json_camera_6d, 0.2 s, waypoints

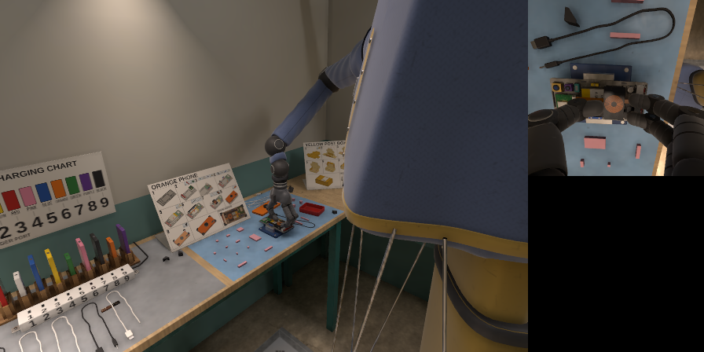R 77 213 1288, 4 94 35, 68 23 -70, 35, tips 0 -30 159, 15 28 160, -15 28 160. Base. Camera 676, -5 -94 -33
{"arm": {"position": [0.077, 0.213, 1.288], "rotation": [0.735, -0.261, 0.626, 0.678, 0.234, -0.697], "gripper": 0.035, "thumb": [0.000, -0.030, 0.159], "index": [0.015, 0.028, 0.160], "middle": [-0.015, 0.028, 0.160]}, "base": [0.000, 0.000, 0.000]}

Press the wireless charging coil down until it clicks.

{"arm": {"position": [0.092, 0.218, 1.271], "rotation": [0.735, -0.260, 0.626, 0.676, 0.212, -0.706], "gripper": 0.035, "thumb": [0.000, -0.029, 0.159], "index": [0.015, 0.027, 0.160], "middle": [-0.015, 0.027, 0.160]}, "base": [0.000, 0.000, 0.000]}
